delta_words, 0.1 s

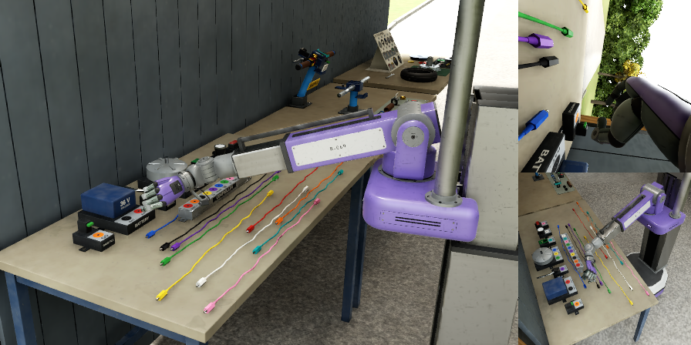R -332 699 1476, -88 47 -1, -11 -23 -97, 11, tips 17 26 104, 17 69 105, 6 36 87, -8 32 78, -18 32 71. Base. Camera 805, 0 37 93, 100 -1 0

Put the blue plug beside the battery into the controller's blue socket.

R right 1 down 10 away 14 tipaway 6 ccw 19 tipright 1 open 1t500500500i500500500m500500501r500499499l501500500 B500500500
